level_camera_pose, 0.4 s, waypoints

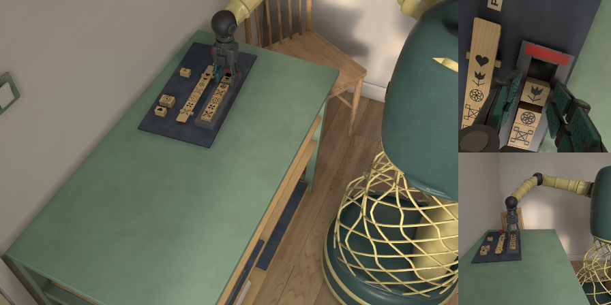R -46 1219 1370, 0 100 0, 94 0 -35, 48. Camera 1272, -2 77 64, 100 3 0
R488805593500600500594500465048

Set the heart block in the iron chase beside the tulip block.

R479798587500600500594500465048
